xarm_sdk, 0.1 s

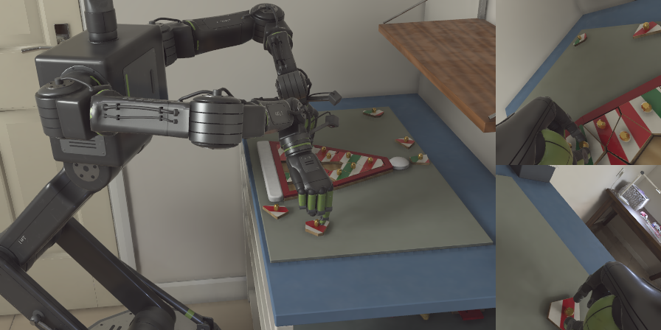R 501 -51 42, -1 -1 -100, 65 -76 0, 12, tips 15 27 124, 16 66 126, 7 44 74, -10 40 66, -22 39 60. L 414 291 45, -1 -1 -100, -6 -100 1, 1, tips 15 -34 124, 16 -56 125, 6 -45 63, -10 -43 56, -22 -42 51. Base. Camera 713 -1231 757, -26 86 -44, 96 27 -4
right.set_servo_cartesian([501.0, -51.1, 42.5, 180.0, 0.4, 40.5])
right.set_gripper_position(108)
right.move_thumb(15.5, 27.4, 124.4)
right.move_index(15.5, 65.6, 125.8)
right.move_middle(6.6, 43.6, 73.8)
right.move_ring(-9.6, 40.3, 66.2)
right.move_little(-21.6, 39.4, 59.5)
left.set_servo_cartesian([414.0, 290.8, 45.4, 179.4, 0.3, -3.2])
left.set_gripper_position(13)
left.move_thumb(15.2, -34.3, 124.2)
left.move_index(16.0, -56.3, 125.5)
left.move_middle(6.4, -45.3, 62.6)
left.move_ring(-10.1, -43.4, 55.5)
left.move_little(-22.0, -42.1, 50.6)
base.move(0.0, 0.0, 0.0)

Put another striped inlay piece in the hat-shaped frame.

right.set_servo_cartesian([501.2, -51.0, 38.5, 179.9, 0.4, 40.5])
right.set_gripper_position(110)
right.move_thumb(15.5, 27.5, 124.4)
right.move_index(15.3, 66.3, 125.8)
right.move_middle(6.6, 43.6, 74.0)
right.move_ring(-9.7, 40.2, 65.6)
right.move_little(-21.4, 39.4, 59.6)
left.set_servo_cartesian([414.2, 290.9, 42.1, 179.3, 0.3, -3.2])
left.set_gripper_position(3)
left.move_thumb(17.0, -48.5, 119.7)
left.move_index(18.4, -42.4, 120.4)
left.move_middle(6.4, -45.3, 62.4)
left.move_ring(-10.2, -43.7, 55.3)
left.move_little(-21.7, -42.1, 50.6)
